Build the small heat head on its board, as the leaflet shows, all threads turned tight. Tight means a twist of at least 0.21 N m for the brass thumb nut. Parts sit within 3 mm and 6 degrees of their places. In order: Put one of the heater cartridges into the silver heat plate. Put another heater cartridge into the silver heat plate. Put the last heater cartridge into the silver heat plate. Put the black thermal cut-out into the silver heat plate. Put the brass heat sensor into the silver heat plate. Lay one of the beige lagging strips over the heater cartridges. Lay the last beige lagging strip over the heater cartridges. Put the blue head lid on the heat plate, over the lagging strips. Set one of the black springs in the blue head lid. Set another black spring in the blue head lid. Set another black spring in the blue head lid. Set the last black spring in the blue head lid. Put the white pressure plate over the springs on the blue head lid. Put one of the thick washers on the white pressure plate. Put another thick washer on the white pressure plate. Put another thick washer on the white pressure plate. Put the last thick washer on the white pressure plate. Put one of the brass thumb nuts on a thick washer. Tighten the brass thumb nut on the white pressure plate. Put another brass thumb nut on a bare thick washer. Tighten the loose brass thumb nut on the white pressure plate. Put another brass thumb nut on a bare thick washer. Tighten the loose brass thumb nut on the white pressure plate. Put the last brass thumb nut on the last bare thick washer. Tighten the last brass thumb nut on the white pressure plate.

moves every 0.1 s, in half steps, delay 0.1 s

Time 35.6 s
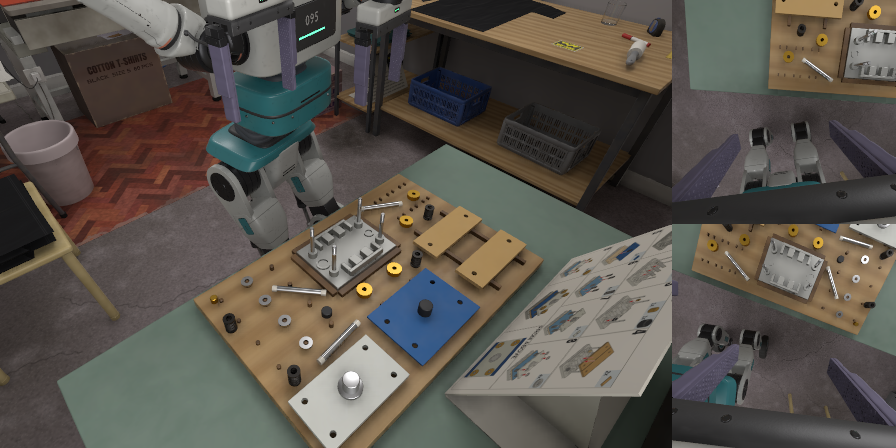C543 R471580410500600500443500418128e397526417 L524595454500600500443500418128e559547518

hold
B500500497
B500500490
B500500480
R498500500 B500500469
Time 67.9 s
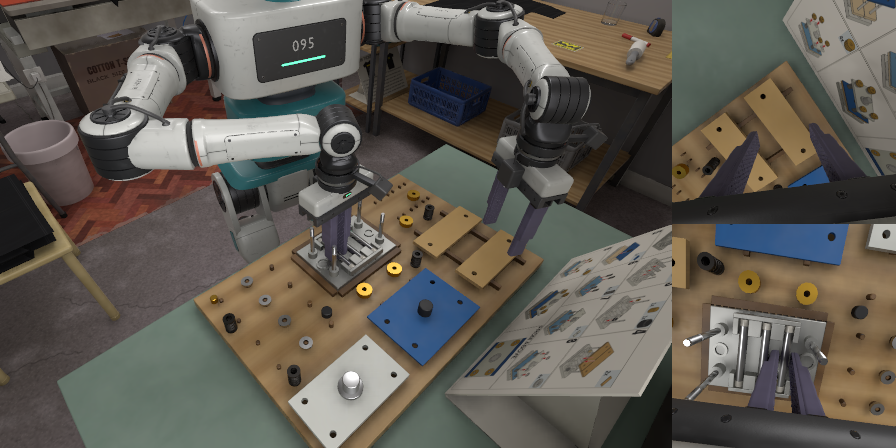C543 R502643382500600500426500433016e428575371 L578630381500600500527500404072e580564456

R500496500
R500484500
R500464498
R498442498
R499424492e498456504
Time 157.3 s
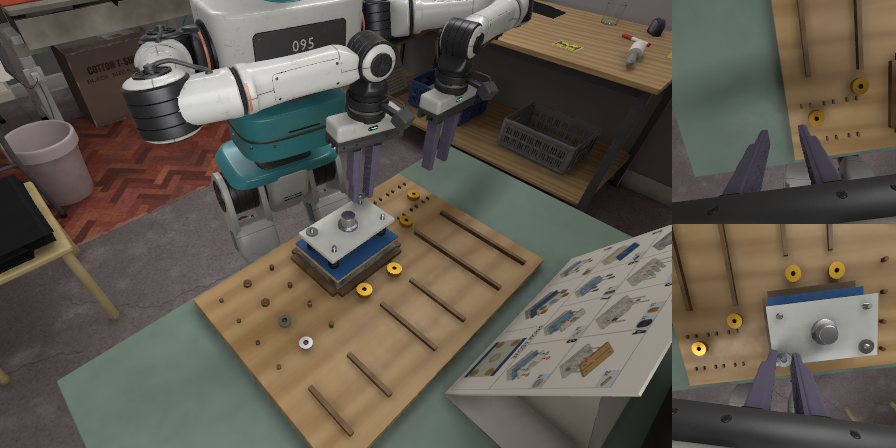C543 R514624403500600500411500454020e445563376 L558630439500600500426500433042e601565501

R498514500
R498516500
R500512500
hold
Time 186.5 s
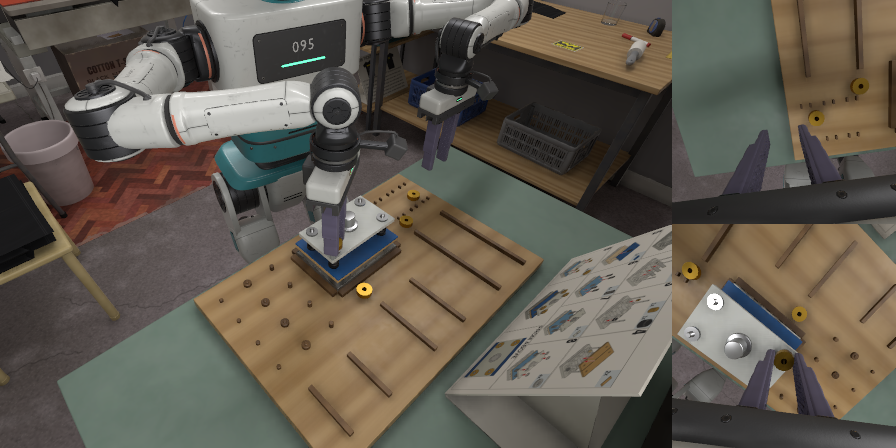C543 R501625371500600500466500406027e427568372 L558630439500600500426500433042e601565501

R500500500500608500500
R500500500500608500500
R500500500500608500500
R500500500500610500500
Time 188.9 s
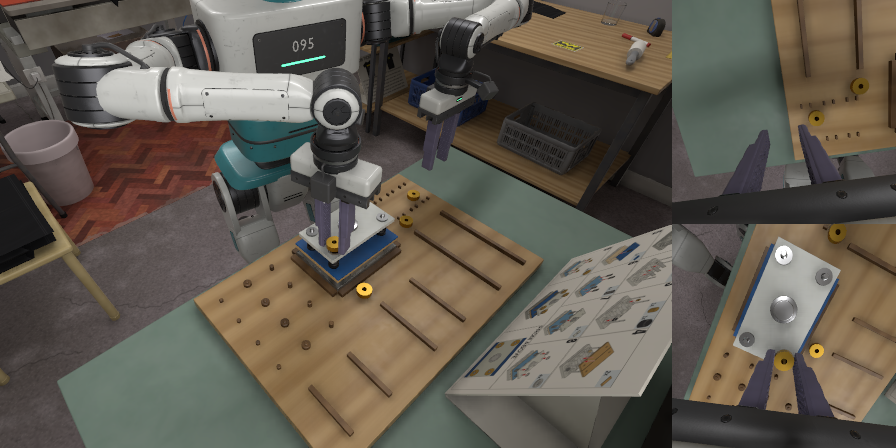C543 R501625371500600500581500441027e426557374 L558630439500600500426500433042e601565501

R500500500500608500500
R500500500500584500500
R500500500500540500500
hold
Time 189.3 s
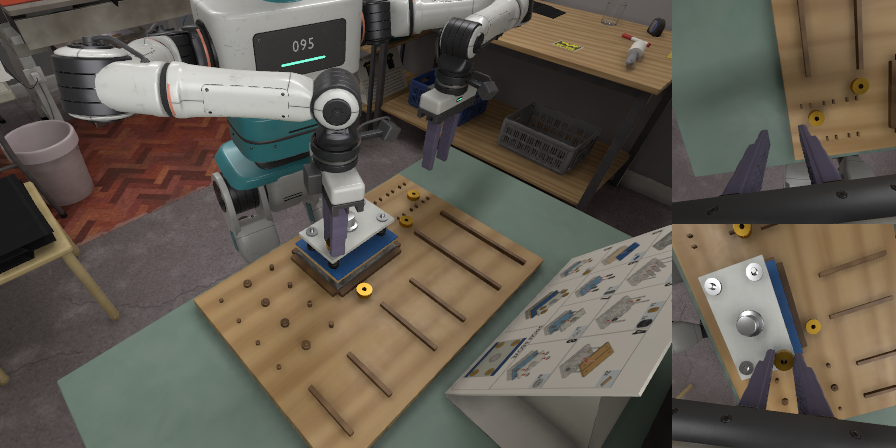C543 R501625371500600500525500403027e426555374 L558630439500600500426500433042e601565501

hold
R500500500500500500510
R500500500500500500507
hold
hold
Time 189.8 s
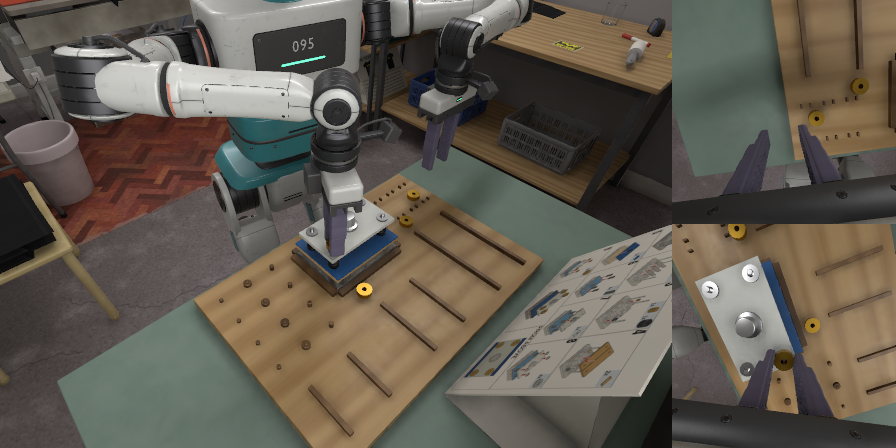C543 R501625371500600500524500403036e426555374 L558630439500600500426500433042e601565501

R500500500500492500500
R500500500500454500500
R500500500500412500500e500506498
R500500500500394500500
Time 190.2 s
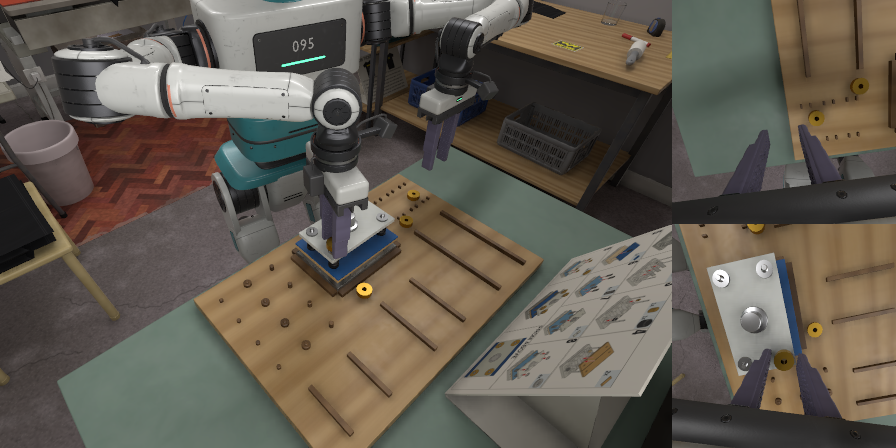C543 R501625371500600500538500408037e426555374 L558630439500600500426500433042e601565501

R500500500500392500500
R500500500500392500500
R500500500500392500500
R500502500500392500500
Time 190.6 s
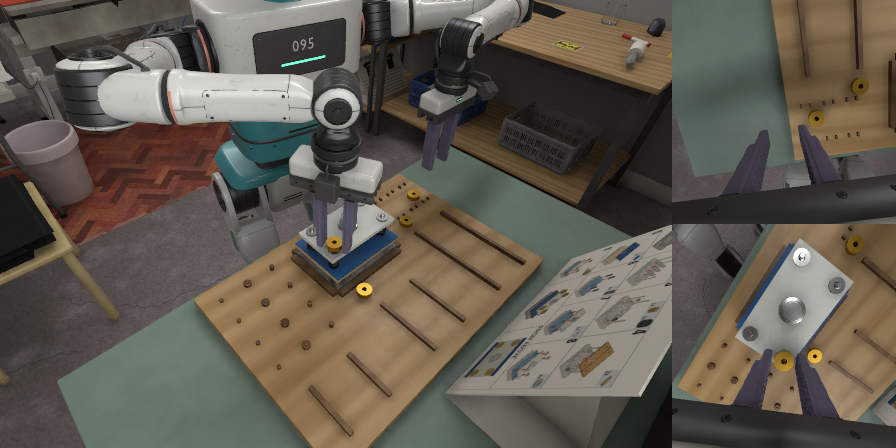C543 R501625371500600500594500465034e427558373 L558630439500600500426500433042e601565501

R500500500500392498500
R500500500500390498500e496502500
R498500500498390500500
R500500500498392500500
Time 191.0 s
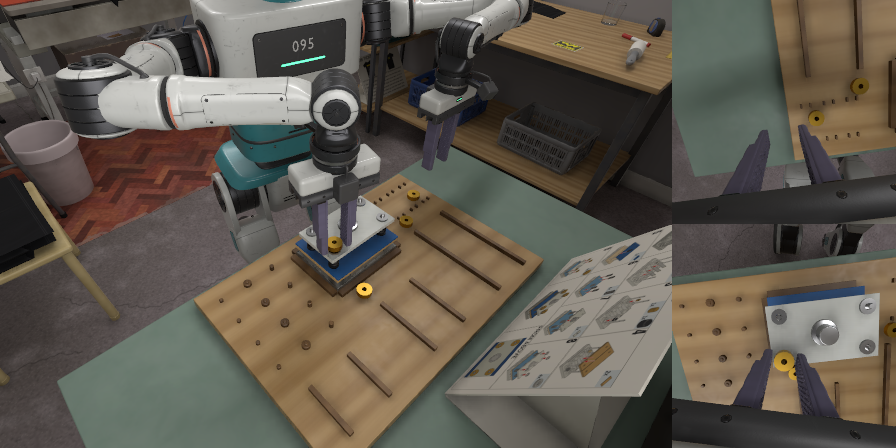C543 R501625371500600500584500555034e426560373 L558630439500600500426500433042e601565501

R500500500500392500500
R500500498500392500500
R500500500500392500500
R500500500500390500500
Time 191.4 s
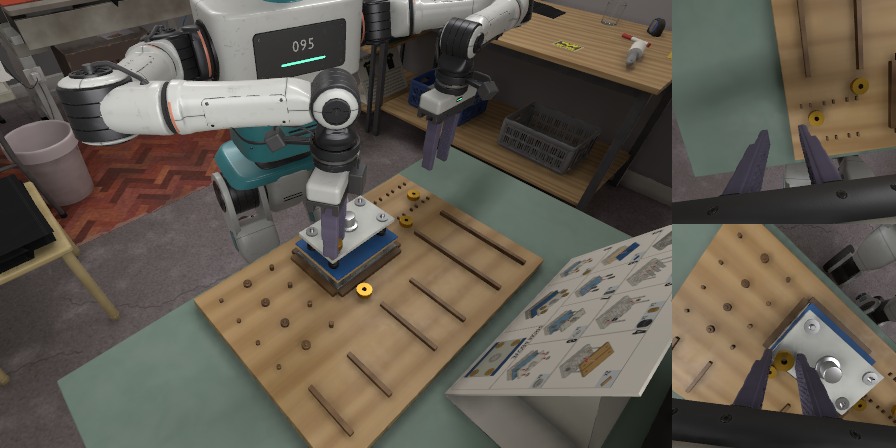C543 R501625371500600500516500599034e426562372 L558630439500600500426500433042e601565501

R500500500500390500500
R500500500500392500500
R500500500500392500500
R500500500498392500500e502498500
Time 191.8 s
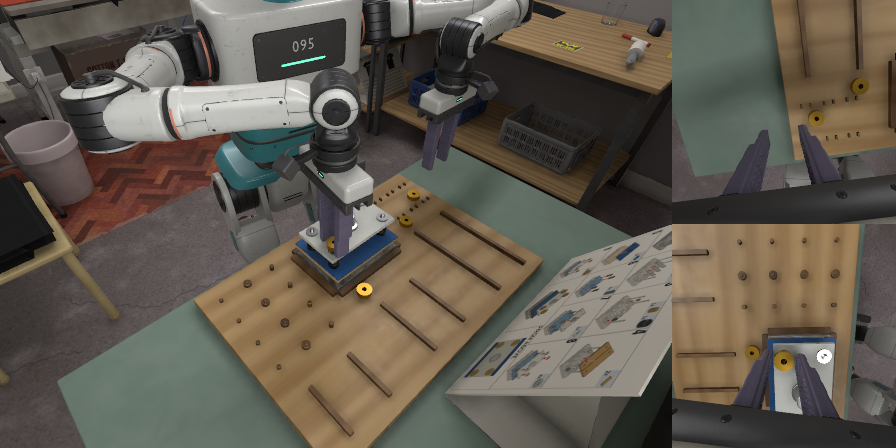C543 R501625371500600500437500578034e426565372 L558630439500600500426500433042e601565501

R500500500498392500500
R500500500500390500500
R500500500500390502500
R500500500500392502500
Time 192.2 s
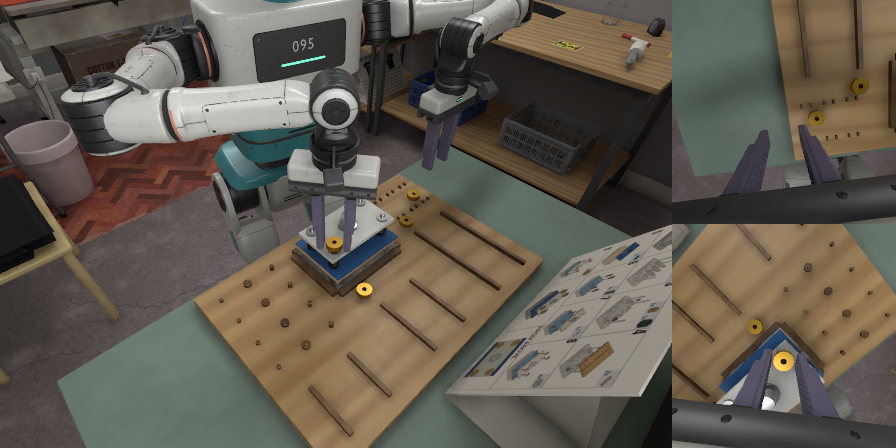C543 R501625371500600500400500506034e426565372 L558630439500600500426500433042e601565501

R500500500500392500500
R500500500500392500500
R500500500500392500500
R500502500500390500500
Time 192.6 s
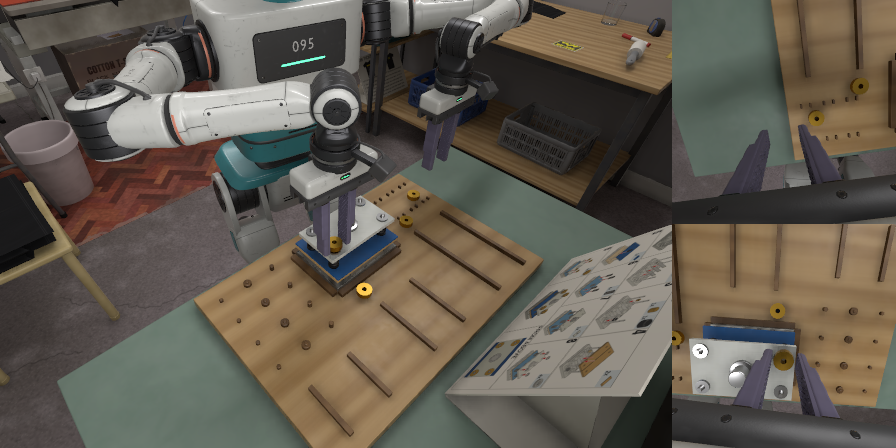C543 R501625371500600500428500430034e427567372 L558630439500600500426500433042e601565501

R500500500498398500500e500498500
R500500500498438500500
R500500500500478500500
hold
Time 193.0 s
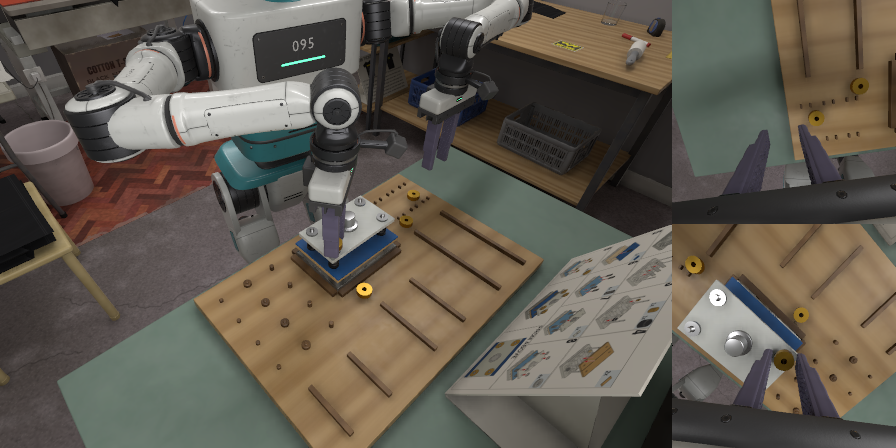C543 R501625371500600500480500402034e427568372 L558630439500600500426500433042e601565501

R500500500500502500488
hold
hold
hold
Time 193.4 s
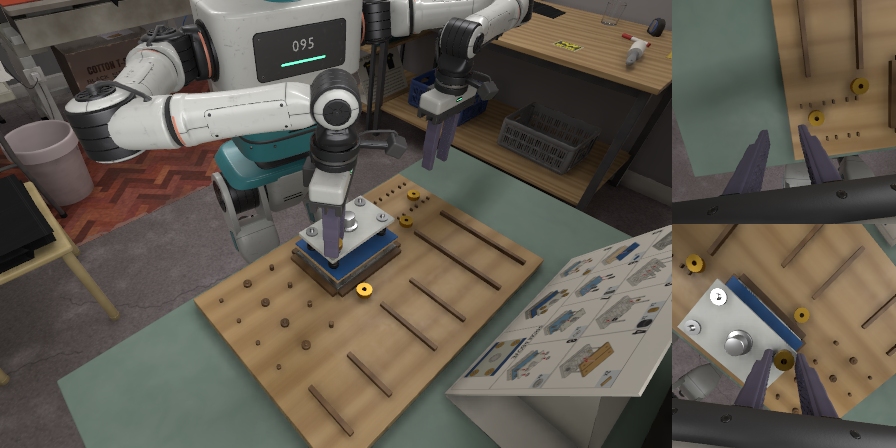C543 R501625371500600500480500402027e427568372 L558630439500600500426500433042e601565501

hold
hold
R500500500500506500495
R500500500500546500500
R500500500500588500500
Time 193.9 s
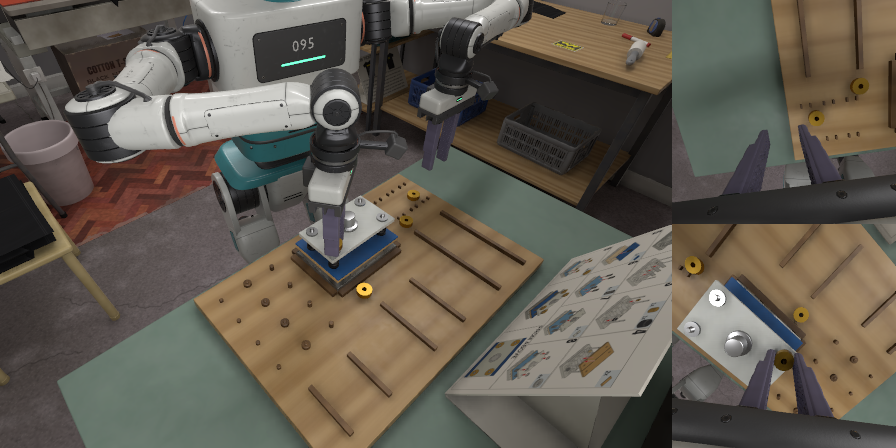C543 R501625371500600500473500404026e427568372 L558630439500600500426500433042e601565501

R500500500500606500500
R500500500500608500500
R500500500500608500500
R500500500500608500500e500486502
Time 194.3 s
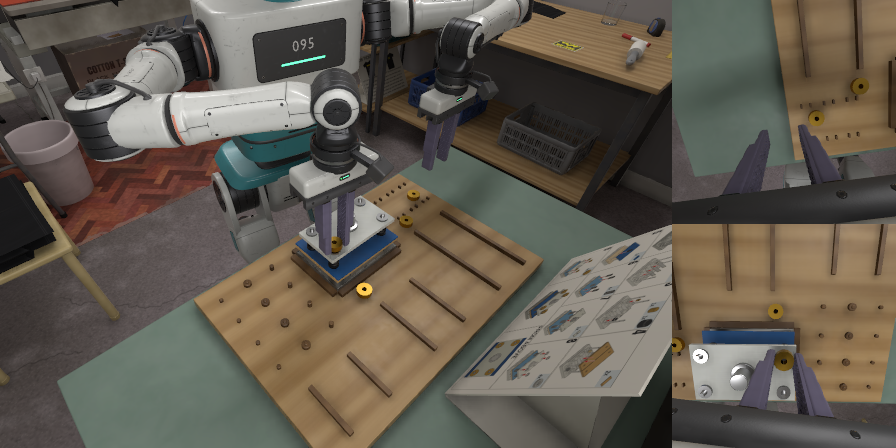C543 R501626371500600500418500443026e427567372 L558630439500600500426500433042e601565501

R500500500500610500500
R500500500500610500500
R500500500500608500500
R500500500500608500500
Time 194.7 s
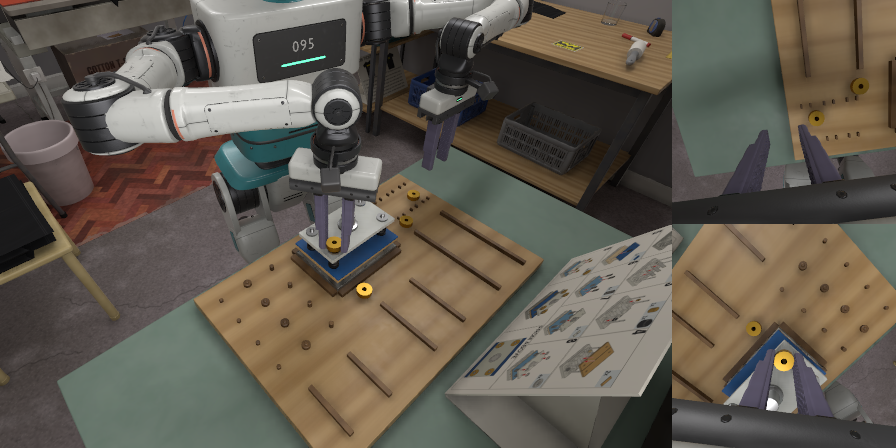C543 R501626371500600500403500523026e427565372 L558630439500600500426500433042e601565501

R500500500500610500500
R498500500500610498500
R498500500500608498500
R498500500500608500500e500486502
